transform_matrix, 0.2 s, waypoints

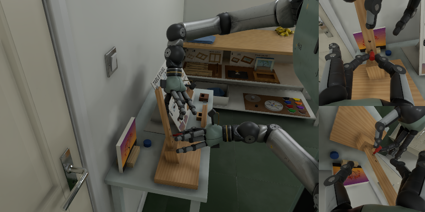R 496 -59 200, -9 55 -83, -60 63 49, 89, tips 0 -54 145, 23 102 129, 0 52 147, -23 102 129. L 453 -9 147, 98 0 -21, -5 -96 -26, 9, tips 0 15 144, 23 -84 143, 0 -12 146, -23 -82 144. Base. Camera 409 691 727, 16 -83 -54, -98 -19 0
right matrix: -0.796 -0.598 -0.093 0.496 -0.541 0.633 0.554 -0.059 -0.273 0.491 -0.827 0.200; gripper: 0.089; thumb: 0.000 -0.054 0.145; index: 0.023 0.102 0.129; middle: 0.000 0.052 0.147; ring: -0.023 0.102 0.129
left matrix: 0.203 -0.053 0.978 0.453 -0.264 -0.964 0.002 -0.009 0.943 -0.259 -0.210 0.147; gripper: 0.009; thumb: 0.000 0.015 0.144; index: 0.023 -0.084 0.143; middle: 0.000 -0.012 0.146; ring: -0.023 -0.082 0.144
base: 0.000 0.000 0.000

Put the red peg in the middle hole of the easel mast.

right matrix: -0.796 -0.598 -0.093 0.496 -0.541 0.633 0.554 -0.060 -0.273 0.492 -0.827 0.200; gripper: 0.090; thumb: 0.000 -0.055 0.145; middle: 0.000 0.053 0.147
left matrix: 0.227 -0.033 0.973 0.458 -0.262 -0.965 0.029 -0.008 0.938 -0.262 -0.228 0.146; gripper: 0.000; thumb: 0.000 0.007 0.142; index: 0.023 -0.088 0.140; middle: 0.000 0.001 0.141
